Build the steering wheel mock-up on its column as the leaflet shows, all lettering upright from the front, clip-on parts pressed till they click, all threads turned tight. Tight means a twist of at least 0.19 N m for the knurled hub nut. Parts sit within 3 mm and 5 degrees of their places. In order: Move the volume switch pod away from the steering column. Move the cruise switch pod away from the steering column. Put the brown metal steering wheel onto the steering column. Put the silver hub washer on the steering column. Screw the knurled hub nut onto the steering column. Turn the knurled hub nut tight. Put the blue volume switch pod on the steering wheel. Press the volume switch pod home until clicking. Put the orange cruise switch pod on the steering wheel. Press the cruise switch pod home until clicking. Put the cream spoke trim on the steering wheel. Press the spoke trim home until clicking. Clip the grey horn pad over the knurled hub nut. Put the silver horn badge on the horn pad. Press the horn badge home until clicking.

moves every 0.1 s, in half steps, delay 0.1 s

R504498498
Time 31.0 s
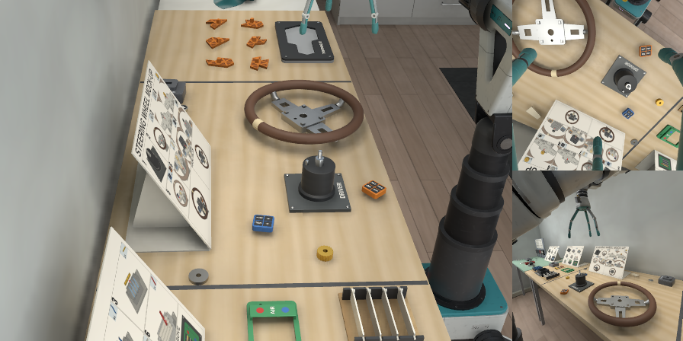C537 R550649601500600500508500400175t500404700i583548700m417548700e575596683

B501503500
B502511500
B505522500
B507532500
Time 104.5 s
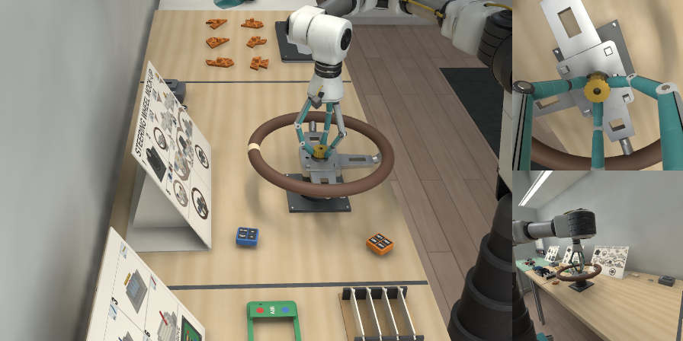C537 R543713561500600500453500588028t500479699i517511699m483511699e585639639

R502496497500644500500
R502496497500644500500
R502498497500644500500
R501498498500644500500i479485491m521485491e507498504
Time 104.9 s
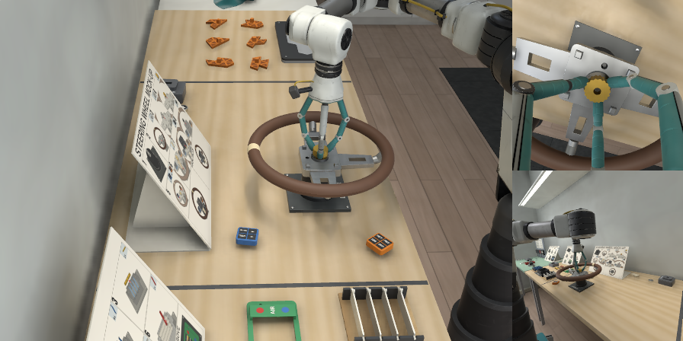C537 R543713561500600499531500595028t500479699i517511699m483511699e585639639

R501496498500646500500
R499496497500646500500
R499496497500646500500
R499498497501644498500e502498501
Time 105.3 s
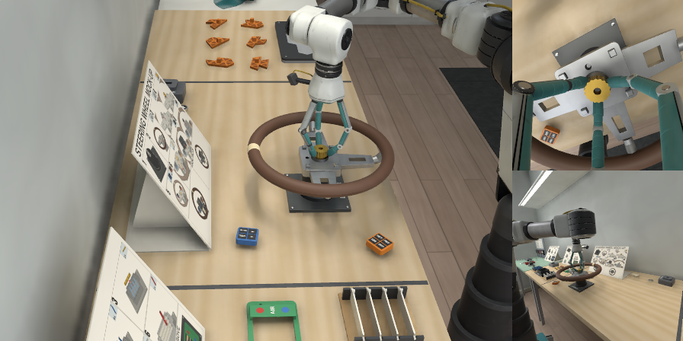C537 R543713560500600499591500542028t500480699i517511699m483511699e585639639

R499498497501644498500
R501496498500644500500
R501496498502644501500
R501496498502644501500e505500503
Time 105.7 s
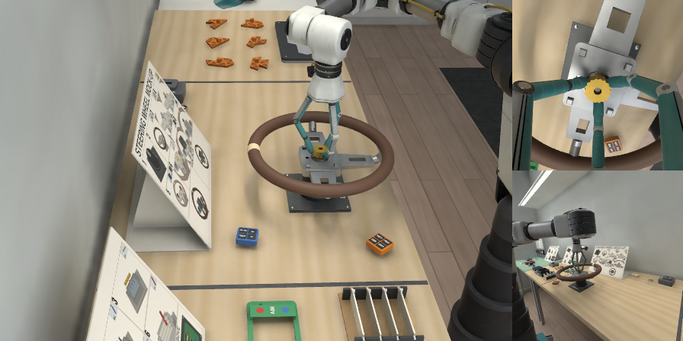C537 R543713560500600500589500455028t500480699i517511699m483511699e585639639

R501498498500644500500
R501498498500646500500
R500496500500646500500e507498504
R501496498500646500500
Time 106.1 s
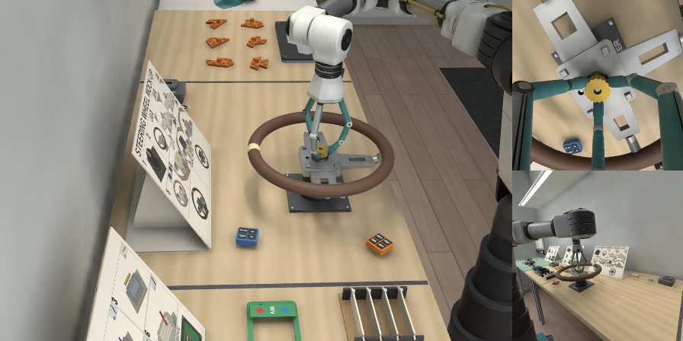C537 R543713560500600500538500407028t500480699i518511699m483511699e585639639

R501496498500620500500
R501496498500578500500i478484491m520483491
hold
hold
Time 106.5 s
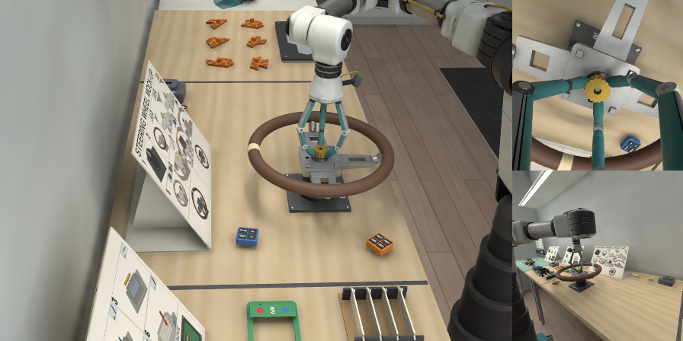C537 R543713560500600500486500401028t500479699i518510699m483511699e585639639

hold
hold
R503496499500494500500t500514496i483489494m515487494
R503496499500482500500t500505499i494496498m505496498
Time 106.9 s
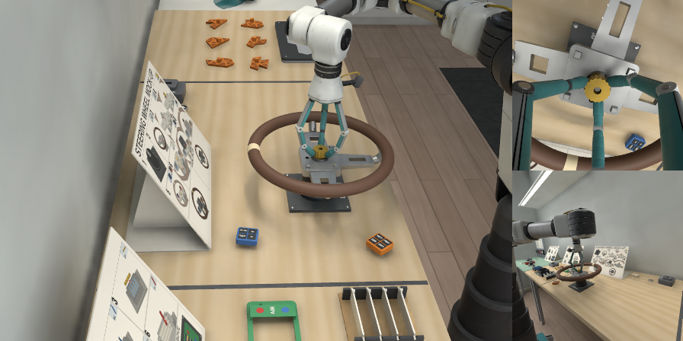C537 R543713560500600499485499401028t500479699i518510699m483511699e585639639

R503496499500444500500t500499500i501500500m499500500
R501498498502406501500t500499500i501500500m499501500e506496506
R501498498502376501500t500498500i502500500m499501500
R501498498502364501500t500498500i502499500m499501500
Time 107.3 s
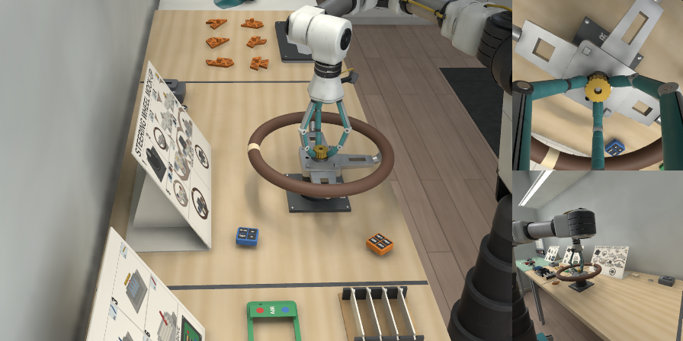C537 R543713560500600500527500404033t500477699i520513699m481512699e585638638

R503498499500360500500t500495500i504500500m496502500
R504498498500358500500m496502500
R504498498500356500500m496501500e508500507
R504498498500356500500i501501500
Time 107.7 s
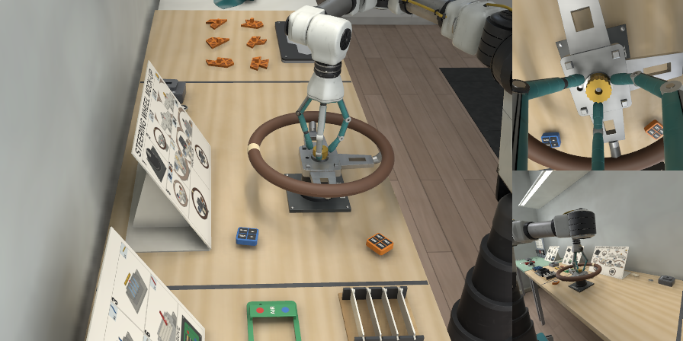C537 R543713561500600500587500452042t500472699i524513699m477514699e585639638

R502498497500356500500
R502498497500358500500
R501498498499358502500e509498505
R503498499499358502500
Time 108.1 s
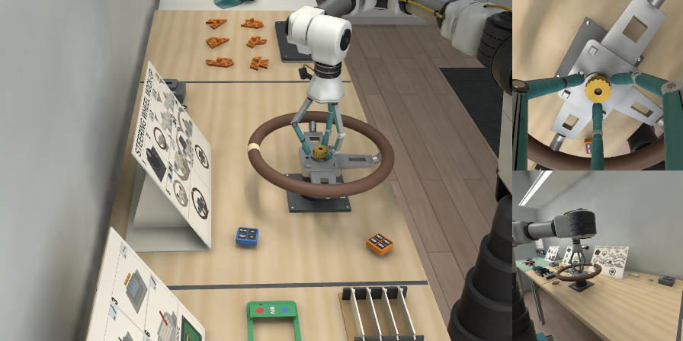C537 R543713560500600500596500529043t500472699i524514699m476514699e584639638

R503496499499358502500
R504498498500356500500
R502498497500356500500
R502498497500356500500e503500502
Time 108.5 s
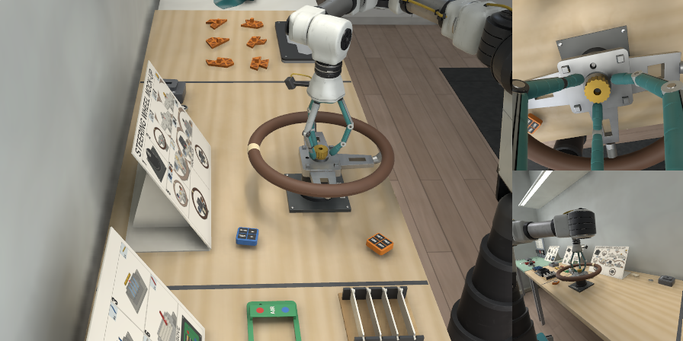C537 R543713560500600500545500589043t500472699i524514699m476514699e585639638

R501496498500358500500
R503496499500358500500
R503498499500358500500
R504498498500356500500e508500507
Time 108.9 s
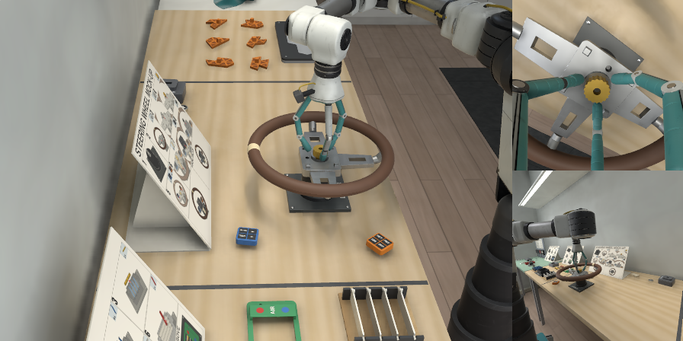C537 R543713561500600500468500595043t500472699i524514699m476514699e584639638

R504498498500356500500
R502498497500356500500
R501496498499358502500
R501498498500358500500e509500508
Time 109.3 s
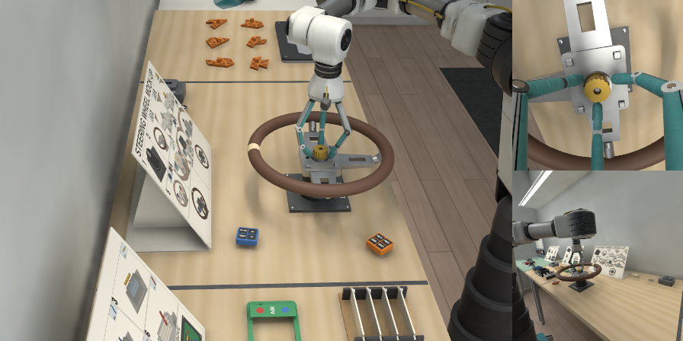C537 R543713560500600500409500542043t500472699i524514699m476514699e584639638

R503498499500358500500
R502498497500364500500
R502498497500402500500
R502498497500444500500
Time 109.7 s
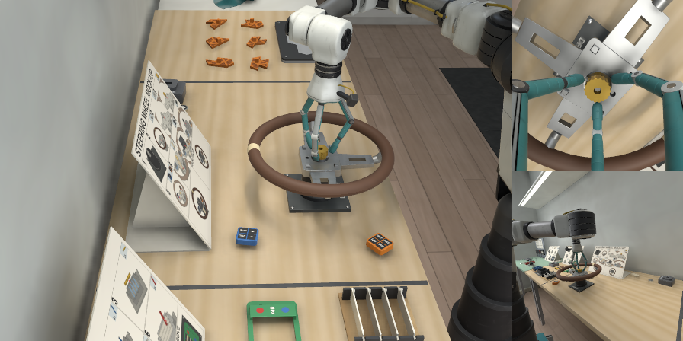C537 R543713560500600500405500470043t500472699i524514699m476514699e585639638

hold
hold
hold
hold
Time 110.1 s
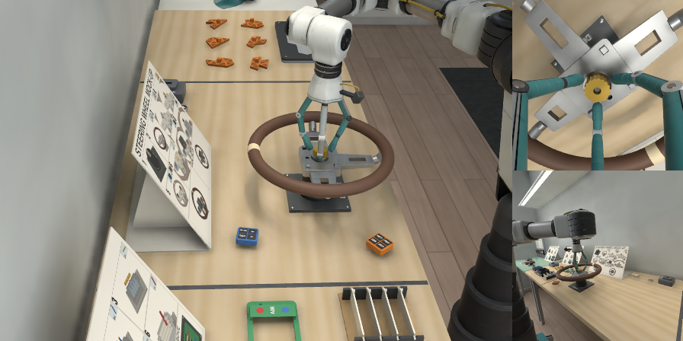C537 R543713560500600500408500461043t500472699i524514699m476514699e585640638

Rt500504500i496498500m504498500
hold
Rt500504500i496498500
Rt500504500i496497500m504498500
Rt500499500i496497500
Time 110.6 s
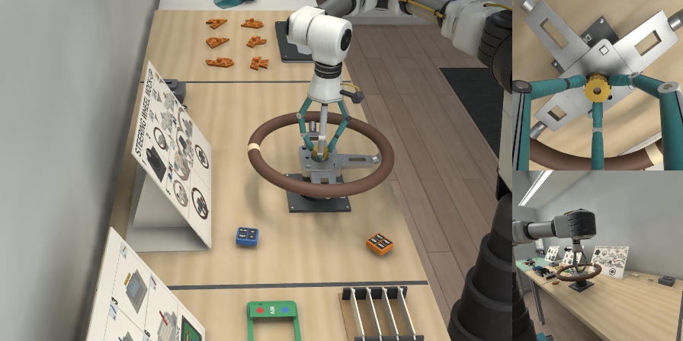C537 R543713560500600500408500461032t500477699i519511700m481511699e585640638

Rt500499500i497498500m503498500
Rt500514495i483490493m516491494
Rt500530489i465480483m534481484
Rt500540483i453473472m546474473
Rt500538484i454474473m546474474
R500496500500522500500t500536485i454475474
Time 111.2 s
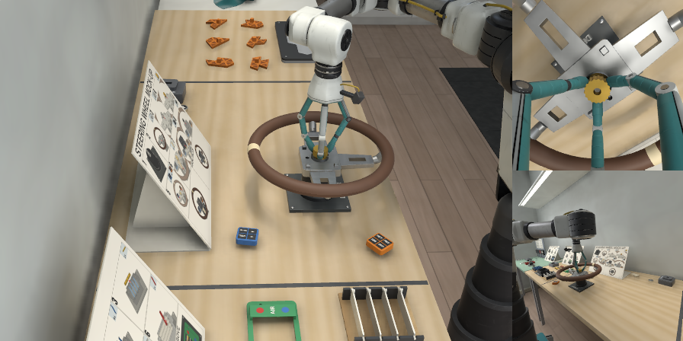C537 R543713560500600500408500461027t500479697i517509698m483510698e585640638

R500496500500564500500e507496504
R501496498500602500500i453476474m545472474
R501496498500624500500i451478474m543471475
R501496498500632500500
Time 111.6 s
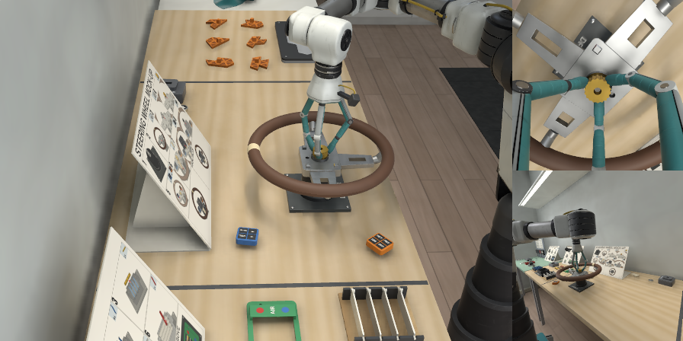C537 R543713561500600500400500496027t500479697i519507699m484511698e585639639

R501496498500636500500e505498503
R501496498500636500500
R501496498500638500500i451479474
R501496498500638500500
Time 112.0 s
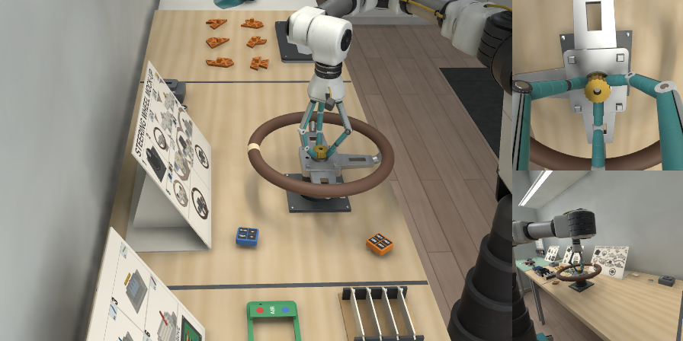C537 R543713561500600500424500565027t500479697i518508698m484511698e585639639

R501496498500638500500e507500504
R501496498500636500500t500536486i451480474m544471474
R501496498500636500500
R501496498500636500500e505496503
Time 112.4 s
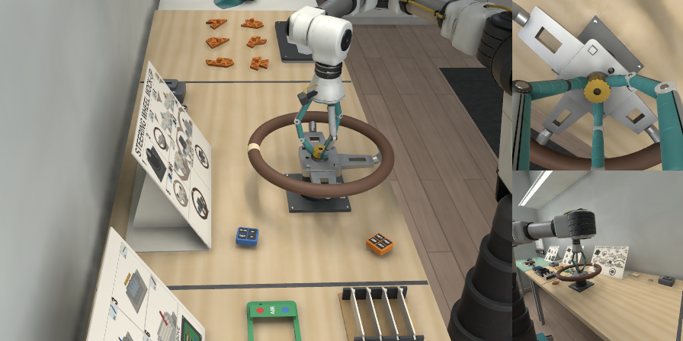C537 R543713561500600500491500600027t500479697i517509698m483510698e585639639

R501496498500636500500
R501496498500638500500
R501496498500638500500
R502496497500638500500
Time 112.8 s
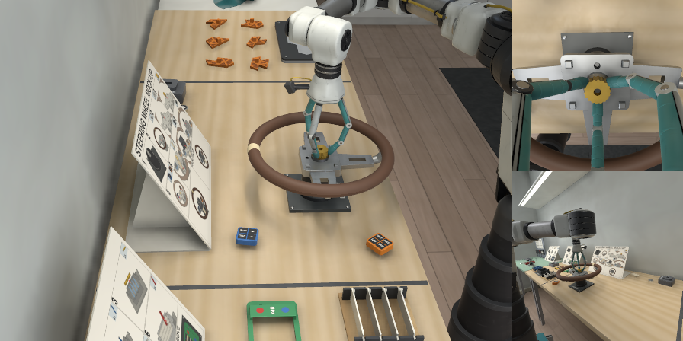C537 R543713561500600500563500578027t500480697i517510698m482510699e585639639

R502496497500636500500e505498503
R504496498500636500500
R504496498500636500500
R502496497500636500500
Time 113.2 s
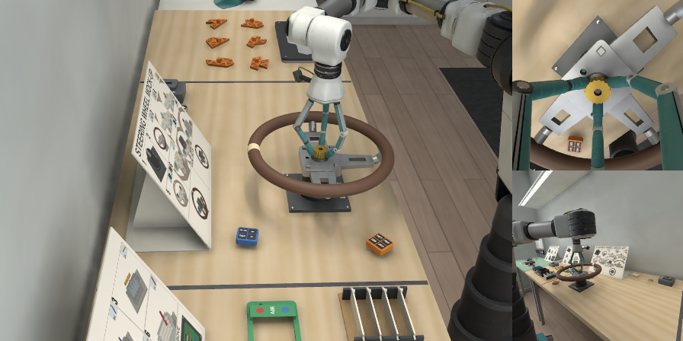C537 R543714561500600500600500503027t500480697i517510699m482511699e585639639

R502496497500638500500e505498503
R502496497500626500500t500534487i451479474m545472474
R502496497500608500500
R502496497500590500500
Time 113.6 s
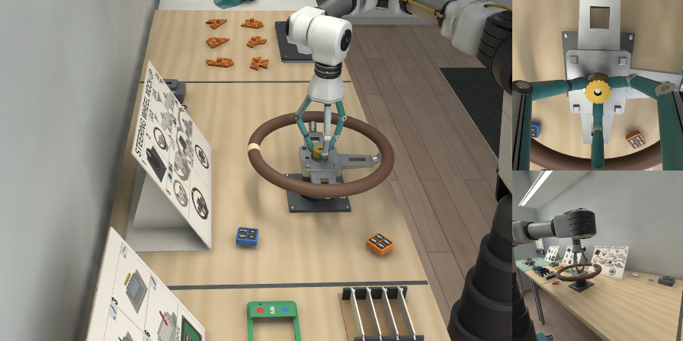C537 R543714561500600500582500442027t500480697i517510699m483511699e585639639

R502496497500580500500
R502496497500564500500i450481474m545469473
R502496497502542501500
Ri447485474m542466473
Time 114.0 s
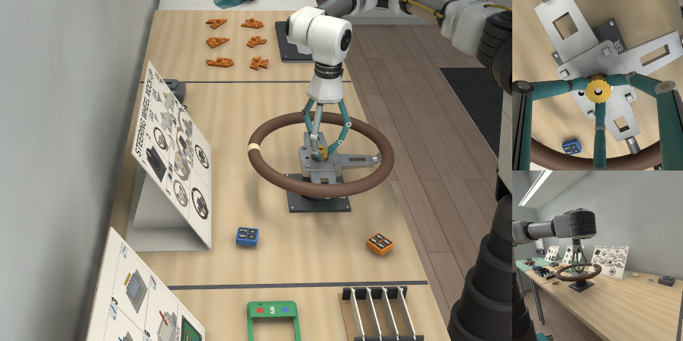C537 R543714561500600499551499414027t500481697i519507699m486514698e585639639

Ri446487473m541464472
hold
R502496497500502500500t500532487i445488473m541463472
R502496497500506500500
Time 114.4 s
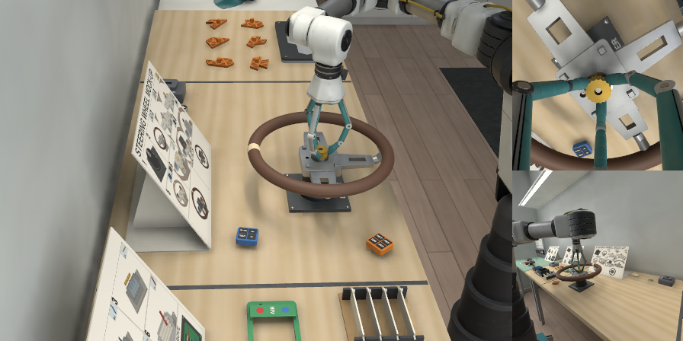C537 R543714561500600500546500411027t500481697i519507699m486514698e585639638

R502496497500524500500i445490473m541462472
R502496497500544500500
R502496497500542500500i444491473m540461472
hold
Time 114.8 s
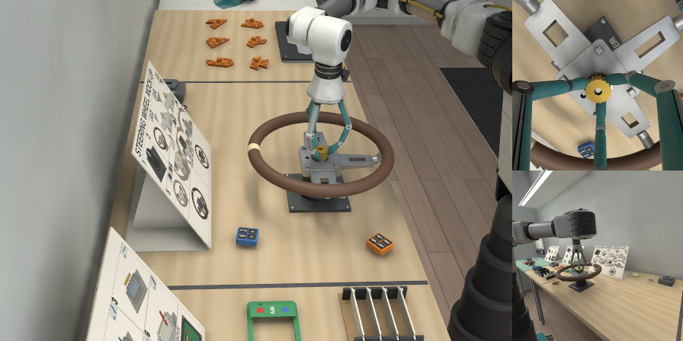C537 R543714561500600500534500406027t500481697i519507699m486514698e585639638

Rt501532487i443492472m539461472
hold
Rt501532487i443493472m538460472
hold
